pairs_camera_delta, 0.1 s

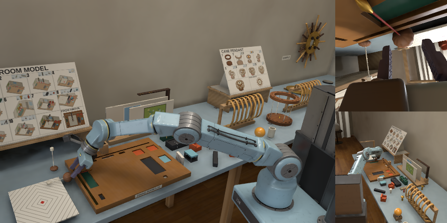R -371 218 1111, -65 76 8, 36 39 -85, 46. Base. Camera 702, 7 -91 -40

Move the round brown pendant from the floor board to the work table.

position x=-7 y=+8 z=+0 rotation rx=+0.0 ry=-0.1 rz=+0.0 | base forward=+0 left=+0 turn_left=+0.0
